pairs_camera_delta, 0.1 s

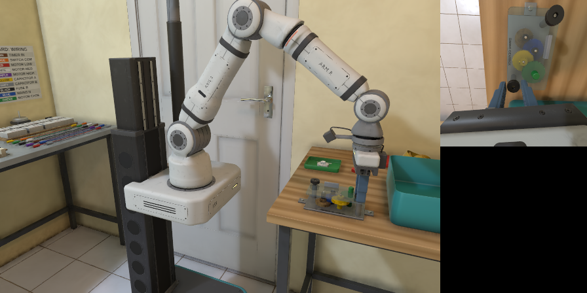R 354 120 780, 1 95 30, 32 -29 90, 29. Base. Camera 1236, -2 -96 -29

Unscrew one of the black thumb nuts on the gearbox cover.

position x=+0 y=-1 z=+0 rotation rx=+0.0 ry=-0.5 rz=-0.1 grip=-29 | base forward=+0 left=+0 turn_left=+0.0
